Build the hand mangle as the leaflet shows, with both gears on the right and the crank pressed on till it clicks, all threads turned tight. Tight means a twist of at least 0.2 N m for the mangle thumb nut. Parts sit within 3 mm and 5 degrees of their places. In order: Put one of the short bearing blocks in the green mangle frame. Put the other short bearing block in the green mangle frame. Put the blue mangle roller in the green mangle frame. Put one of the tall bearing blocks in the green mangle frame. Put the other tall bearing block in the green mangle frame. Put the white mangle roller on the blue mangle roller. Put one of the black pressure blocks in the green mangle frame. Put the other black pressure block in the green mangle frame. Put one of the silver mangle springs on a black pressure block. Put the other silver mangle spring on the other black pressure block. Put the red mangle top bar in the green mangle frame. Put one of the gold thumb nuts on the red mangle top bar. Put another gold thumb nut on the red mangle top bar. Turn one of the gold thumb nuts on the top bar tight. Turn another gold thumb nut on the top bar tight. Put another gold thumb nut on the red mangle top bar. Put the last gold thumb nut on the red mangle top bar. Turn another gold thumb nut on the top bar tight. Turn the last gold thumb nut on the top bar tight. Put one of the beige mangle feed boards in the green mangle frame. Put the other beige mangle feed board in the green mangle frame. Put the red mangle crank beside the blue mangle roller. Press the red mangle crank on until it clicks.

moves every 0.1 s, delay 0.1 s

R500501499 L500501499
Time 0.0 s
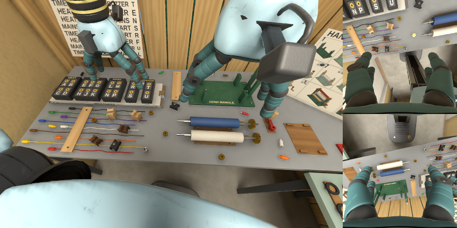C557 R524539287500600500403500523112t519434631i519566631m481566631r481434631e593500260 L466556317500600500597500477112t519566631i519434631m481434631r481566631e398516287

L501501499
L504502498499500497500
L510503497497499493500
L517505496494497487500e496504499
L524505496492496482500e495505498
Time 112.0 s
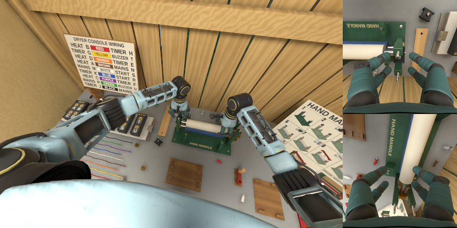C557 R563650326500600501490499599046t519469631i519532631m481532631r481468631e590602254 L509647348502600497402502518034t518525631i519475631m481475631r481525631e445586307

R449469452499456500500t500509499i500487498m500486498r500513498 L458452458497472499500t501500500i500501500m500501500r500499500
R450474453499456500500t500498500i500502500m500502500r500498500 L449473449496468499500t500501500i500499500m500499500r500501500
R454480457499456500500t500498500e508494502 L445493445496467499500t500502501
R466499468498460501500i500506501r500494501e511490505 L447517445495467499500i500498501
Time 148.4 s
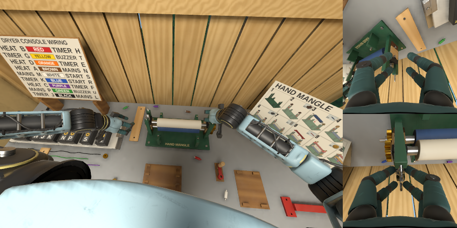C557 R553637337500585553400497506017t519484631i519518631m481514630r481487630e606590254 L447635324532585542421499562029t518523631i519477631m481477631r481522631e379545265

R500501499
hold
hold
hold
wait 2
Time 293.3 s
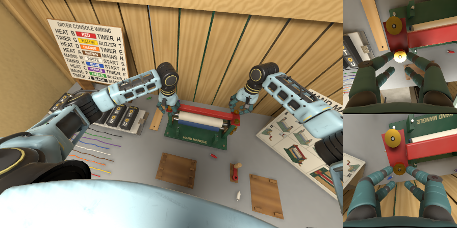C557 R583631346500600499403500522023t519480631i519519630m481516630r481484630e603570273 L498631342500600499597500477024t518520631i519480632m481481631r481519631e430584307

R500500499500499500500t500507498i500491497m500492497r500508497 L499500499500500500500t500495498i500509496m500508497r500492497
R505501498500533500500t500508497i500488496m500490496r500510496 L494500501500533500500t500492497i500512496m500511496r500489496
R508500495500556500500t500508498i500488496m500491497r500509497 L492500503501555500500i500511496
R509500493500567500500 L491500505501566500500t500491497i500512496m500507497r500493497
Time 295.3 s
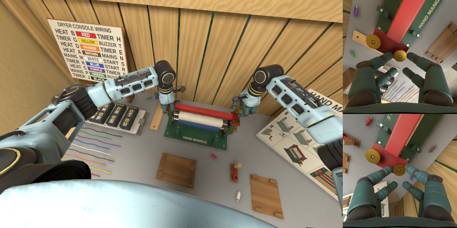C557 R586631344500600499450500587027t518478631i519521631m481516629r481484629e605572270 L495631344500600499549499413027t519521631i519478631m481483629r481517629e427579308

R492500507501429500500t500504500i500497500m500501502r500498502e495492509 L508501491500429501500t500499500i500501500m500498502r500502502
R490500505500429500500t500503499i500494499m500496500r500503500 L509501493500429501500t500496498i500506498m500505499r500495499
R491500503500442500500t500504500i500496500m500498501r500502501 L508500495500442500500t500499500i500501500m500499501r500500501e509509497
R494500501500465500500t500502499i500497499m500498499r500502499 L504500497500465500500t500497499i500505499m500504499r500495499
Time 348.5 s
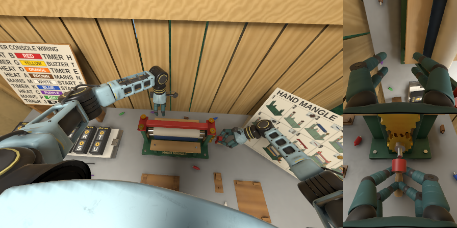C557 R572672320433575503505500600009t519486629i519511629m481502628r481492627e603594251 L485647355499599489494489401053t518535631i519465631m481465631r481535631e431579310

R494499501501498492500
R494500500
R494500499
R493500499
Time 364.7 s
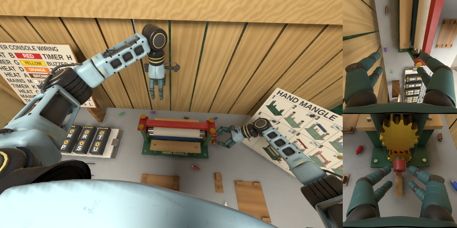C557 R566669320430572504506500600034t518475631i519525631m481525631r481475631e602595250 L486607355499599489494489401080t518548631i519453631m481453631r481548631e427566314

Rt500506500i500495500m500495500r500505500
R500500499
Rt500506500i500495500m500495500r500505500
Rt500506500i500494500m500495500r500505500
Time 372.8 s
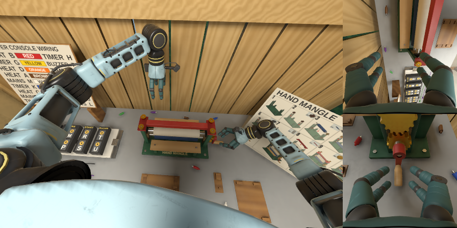C557 R572674320430572504506500600041t518471631i519529631m481528631r481471631e599596253 L485607355499599489494489401080t518548631i519453631m481453631r481548631e427566314

R494506503
R499502504
R500501505
hold
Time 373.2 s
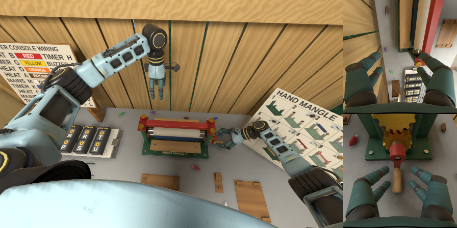C557 R570676322431572504506500600042t518471631i519529631m481529631r481471631e597596256 L485607355499599489494489401080t518548631i519453631m481453631r481548631e427566314

hold
hold
R500500499
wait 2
R499500496
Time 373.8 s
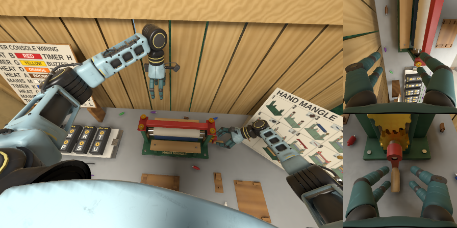C557 R570676322431572504506500600042t518471631i519529631m481529631r481471631e597596256 L485607355499599489494489401080t518548631i519453631m481453631r481548631e427566314

R501499494
R508491493
R519482494t500494500i500506500m500506500r500494500
R529473494t500482500i500518500m500518500r500482500
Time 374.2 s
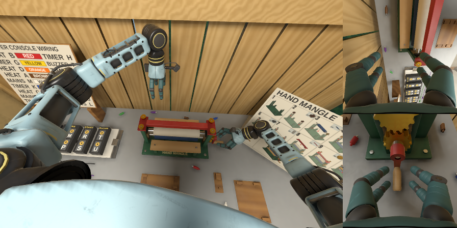C557 R573673321431572504506500600044t518470631i519530631m481529631r481470631e600596253 L486607355499599489494489401080t518548631i519453631m481453631r481548631e427566314

R536470492t500482500i500518500m500519500r500482500e525484488
R542468490 Le500497501
R546467487
R548466487
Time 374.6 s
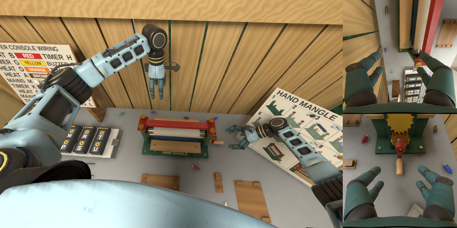C557 R587662318431572505506500600078t518453631i519547631m481547631r481453631e609590248 L485607355499599489494489401080t518548631i519453631m481453631r481548631e427565314

R548466486m500501500
R548466486
R548467486
R544470488500500500500
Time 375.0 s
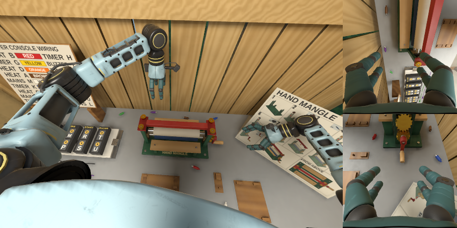C557 R604650314431572505506500600079t518452631i519547631m481548631r481453631e615583245 L485607355499599489494489401080t518548631i519453631m481453631r481548631e427565314

R537474489
R523483493
hold
hold
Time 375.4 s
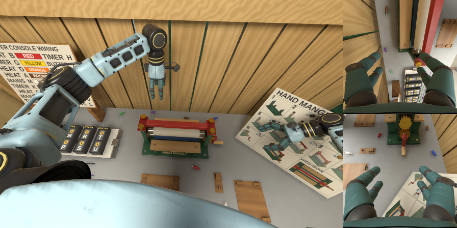C557 R614643311431572505506500600079t518452631i519547631m481548631r481453631e617580245 L485607355499599489494489401080t518548631i519453631m481453631r481548631e427565314

hold
hold
hold
hold
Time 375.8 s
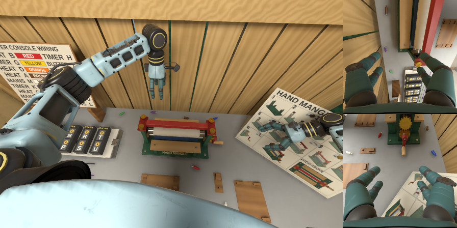C557 R614643311431572505506500600079t518452631i519547631m481548631r481453631e617580245 L485607355499599489494489401080t518548631i519453631m481453631r481548631e427565314

hold
hold
hold
hold
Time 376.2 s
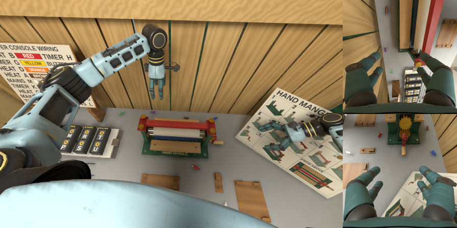C557 R614643311431572504506500600079t518452631i519547631m481548631r481453631e617580245 L485607355499599489494489401080t518548631i519453631m481453631r481548631e427565314

done
